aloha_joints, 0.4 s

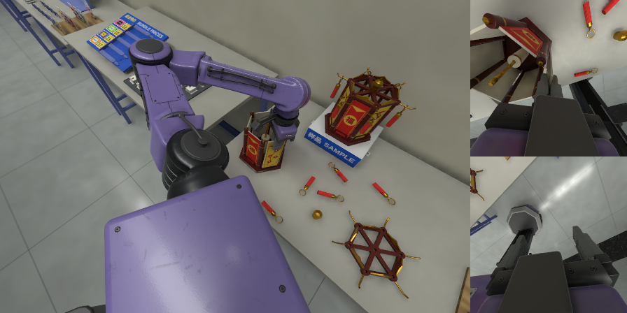R joints 133 100 76 126 -8 -160 99, 330 -420 354, 0 0 -100, 0 -100 0, 94. L joints 68 101 104 134 -62 -98 56, 340 377 184, 0 0 -100, -14 -99 0, 7. Torso joints 810. Base. Head 69 57. Camera 75 65 712, 19 50 -84, 93 -36 0
[1.184, 1.757, 1.819, 2.334, -1.084, -1.716, 0.969, 0.08, 2.317, 1.754, 1.332, 2.191, -0.137, -2.796, 1.736, 1.00, 0.810, 0.000, 0.000, 0.000, 1.207, 1.001]

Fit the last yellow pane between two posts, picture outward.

[1.190, 1.776, 1.811, 2.315, -1.089, -1.706, 0.927, 0.01, 2.317, 1.752, 1.332, 2.192, -0.137, -2.796, 1.737, 1.00, 0.810, 0.000, 0.000, 0.000, 1.207, 1.001]
